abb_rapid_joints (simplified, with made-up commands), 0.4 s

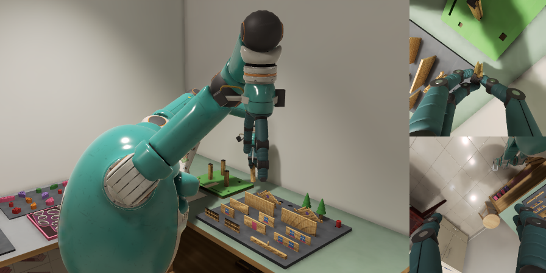R joints 143 16 84 86 49 115 3, 307 -437 525, 0 0 -100, 0 100 0, 126, tips 0 -75 146, 12 74 147, -12 74 147. L joints 90 91 -102 63 -57 74 56, 441 595 132, 1 -13 -99, 29 95 -12, 2, tips 0 11 145, 12 -14 147, -12 -2 144. Torso joints 473. Base. Camera 200 -1184 789, 1 96 -28, 100 -1 0
T_ROB_R: MoveAbsJ [143.0,16.1,83.7,85.8,48.7,115.2,3.2], v10, fine, tool0;
T_ROB_R: g_MoveTo 126.1;
T_ROB_R: Set_thumb [0.0,-74.9,145.6];
T_ROB_R: Set_index [11.5,73.6,146.7];
T_ROB_R: Set_middle [-11.5,73.6,146.7];
T_ROB_L: MoveAbsJ [89.8,91.3,-102.2,63.4,-57.1,73.8,56.1], v10, fine, tool0;
T_ROB_L: g_MoveTo 2.4;
T_ROB_L: Set_thumb [0.0,11.4,144.8];
T_ROB_L: Set_index [11.5,-14.3,147.0];
T_ROB_L: Set_middle [-11.5,-1.9,144.0];
Set_torso [472.6];
Set_base [0.0,0.0,0.0];

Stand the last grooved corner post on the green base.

T_ROB_L: MoveAbsJ [87.3,97.9,-102.9,65.7,-52.8,67.6,85.2], v150, fine, tool0;
T_ROB_L: g_MoveTo 0.0;
T_ROB_L: Set_thumb [0.0,4.6,141.9];
T_ROB_L: Set_index [11.5,-5.1,144.0];
T_ROB_L: Set_middle [-11.5,-2.0,144.0];
Set_base [0.1,0.0,0.0];
